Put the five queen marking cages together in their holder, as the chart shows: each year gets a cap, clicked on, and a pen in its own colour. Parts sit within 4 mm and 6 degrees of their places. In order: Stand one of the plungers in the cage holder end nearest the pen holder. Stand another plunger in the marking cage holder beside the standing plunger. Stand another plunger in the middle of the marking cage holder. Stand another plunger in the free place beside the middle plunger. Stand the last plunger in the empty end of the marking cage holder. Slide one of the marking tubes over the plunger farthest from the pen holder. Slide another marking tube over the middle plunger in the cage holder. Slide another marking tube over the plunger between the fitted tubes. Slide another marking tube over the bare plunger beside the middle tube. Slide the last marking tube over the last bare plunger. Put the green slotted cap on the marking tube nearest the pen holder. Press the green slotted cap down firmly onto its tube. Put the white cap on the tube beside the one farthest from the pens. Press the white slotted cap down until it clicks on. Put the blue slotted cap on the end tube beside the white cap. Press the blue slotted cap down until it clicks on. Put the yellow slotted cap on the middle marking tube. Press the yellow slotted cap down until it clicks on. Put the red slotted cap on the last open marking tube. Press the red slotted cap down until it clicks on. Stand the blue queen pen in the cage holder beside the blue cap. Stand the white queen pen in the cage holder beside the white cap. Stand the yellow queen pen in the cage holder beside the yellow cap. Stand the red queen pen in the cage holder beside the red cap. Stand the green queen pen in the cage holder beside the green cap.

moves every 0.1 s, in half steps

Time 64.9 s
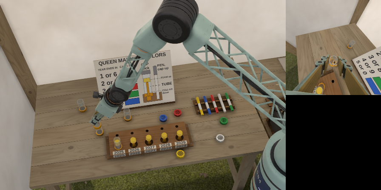C550 R420837501451585518535501594034e513660466

R611492472
R609492476499502494500
R611492476
R611494476497502495500
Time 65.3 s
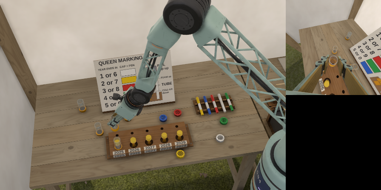C550 R444835495452586518536500593034e521651464

R611494476499504496500
R611496476
R611500474499504494500
R608506477
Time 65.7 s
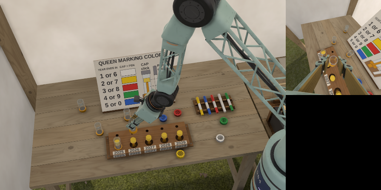C550 R467833489453586519538500592034e528645464

R592520480499502496500
R572532484499502496500
R543540491
R518534496
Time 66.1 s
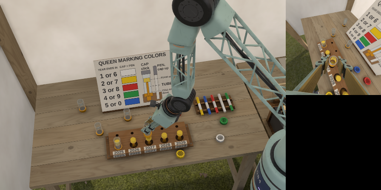C550 R482838486454586520539500592034e526647467

R504522499
R498510500
hold
hold
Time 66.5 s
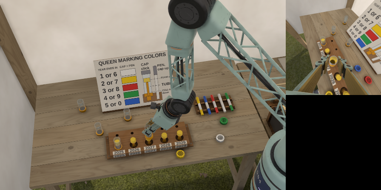C550 R483841485455587520540500592034e524649467

R498510502
R496522503
R496534503
R498540500
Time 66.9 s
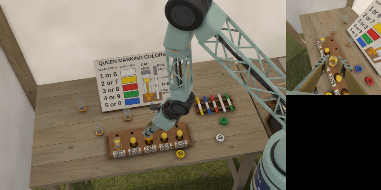C550 R482845486455587520540500592034e521653469

R500542500
R500542500
R500538500
R500530500
